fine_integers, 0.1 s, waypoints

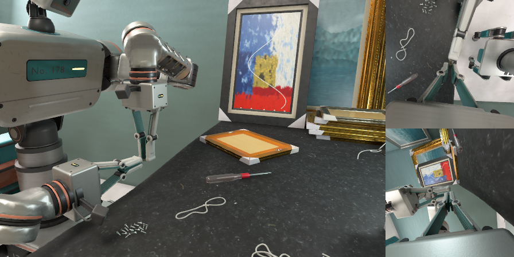R 499 -105 879, 19 98 0, 0 0 -100, 1. L 508 -63 891, 0 0 -100, -99 15 0, 10. Camera 844 -580 1123, -36 89 -26, 93 38 1
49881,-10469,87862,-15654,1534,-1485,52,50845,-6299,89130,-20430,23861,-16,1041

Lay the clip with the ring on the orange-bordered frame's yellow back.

49888,-10468,87863,-15633,1528,-1460,34,50925,-5616,89136,-20461,23907,-77,0
